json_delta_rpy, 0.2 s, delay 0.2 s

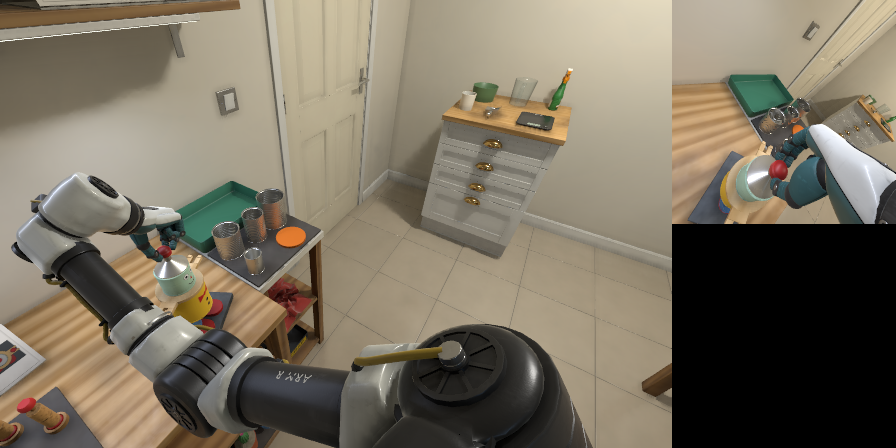R 620 -193 1059, 0 1 -100, 53 -85 -1, 22, tips 15 28 124, 24 65 126, 7 64 125, -10 42 61, -22 41 55. Base. Head -51 39. Camera 52 -69 1510, 48 -60 -64, -78 -63 1

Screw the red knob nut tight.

{"arm": {"position": {"x": 0.3, "y": 0.1, "z": 0.0}, "rotation": {"roll": 0.0, "pitch": -0.1, "yaw": -13.1}, "grip": 0.07}}
